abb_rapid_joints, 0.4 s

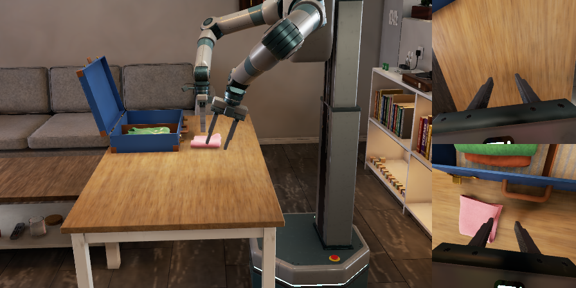R joints 77 33 -120 107 67 -49 83, 494 -121 49, 0 18 -98, 0 -98 -18, 58. L joints 80 71 -123 135 33 -60 -6, 434 364 136, 34 0 -94, -94 0 -34, 60. Torso joints 815. Base. Camera 441 2065 701, 0 -95 -32, -100 1 -2
T_ROB_R: MoveAbsJ [76.6,32.5,-119.7,106.9,66.5,-49.2,83.3], vmax, fine, tool0;
T_ROB_R: g_MoveTo 58.5;
T_ROB_L: MoveAbsJ [80.0,71.2,-123.0,134.7,32.6,-59.9,-6.2], vmax, fine, tool0;
T_ROB_L: g_MoveTo 60.1;
Set_torso [815.4];
Set_base [0.0,0.0,0.0];

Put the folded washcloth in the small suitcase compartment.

T_ROB_R: MoveAbsJ [77.3,27.7,-119.1,106.7,66.6,-54.2,87.8], vmax, fine, tool0;
T_ROB_L: MoveAbsJ [80.0,71.2,-123.0,134.7,32.6,-59.9,-6.3], vmax, fine, tool0;
Set_base [-0.1,0.2,0.0];
